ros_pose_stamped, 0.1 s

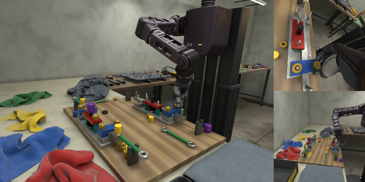R 337 98 89, 14 16 -98, -65 -73 -21, 25, tips 12 21 105, 20 58 105, 6 58 105, -8 34 55, -18 33 50. Base. Camera 879 545 319, -58 -78 -25, -81 59 3
pose: {position: {x: 0.3370, y: 0.0979, z: 0.0890}, orientation: {x: -0.930, y: 0.351, z: -0.037, w: 0.098}}
gripper: {position: 0.0248}
thumb: {thumb_x: 0.0123, thumb_y: 0.0207, thumb_z: 0.1046}
index: {index_x: 0.0200, index_y: 0.0581, index_z: 0.1052}
middle: {middle_x: 0.0056, middle_y: 0.0580, middle_z: 0.1055}
ring: {ring_x: -0.0084, ring_y: 0.0336, ring_z: 0.0553}
little: {little_x: -0.0178, little_y: 0.0326, little_z: 0.0497}
base: {forward: 0.0000, left: 0.0000, turn_left: 0.000}

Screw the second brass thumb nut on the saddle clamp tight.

pose: {position: {x: 0.3368, y: 0.0985, z: 0.0887}, orientation: {x: -0.926, y: 0.364, z: -0.038, w: 0.097}}
gripper: {position: 0.0136}
thumb: {thumb_x: 0.0123, thumb_y: 0.0267, thumb_z: 0.1046}
index: {index_x: 0.0200, index_y: 0.0531, index_z: 0.1052}
middle: {middle_x: 0.0056, middle_y: 0.0520, middle_z: 0.1055}
ring: {ring_x: -0.0084, ring_y: 0.0336, ring_z: 0.0546}
little: {little_x: -0.0175, little_y: 0.0325, little_z: 0.0499}
